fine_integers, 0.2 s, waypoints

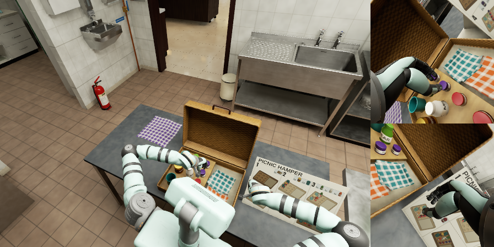R 443 -139 979, 3 0 -100, 96 26 3, 20, tips 13 23 105, 18 56 105, 3 55 105. L 455 137 980, 0 -3 -100, -96 29 -1, 20, tips 13 -23 104, 18 -55 105, 4 -55 105. Base. Camera -109 -104 1944, 62 36 -70, 47 -88 -5
44305,-13928,97929,18935,24770,248,1962,1255,2316,10461,1755,5568,10524,350,5508,10539,45511,13660,97976,18590,-25098,372,1958,1306,-2302,10427,1775,-5539,10496,364,-5502,10528,0,0,0

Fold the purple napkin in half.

43883,-15448,98644,18752,25085,60,1967,1239,2319,10464,1757,5551,10520,391,5440,10476,43937,14512,98689,18547,-25243,29,2022,1302,-2311,10427,1777,-5534,10497,363,-5496,10531,-2,-56,-1
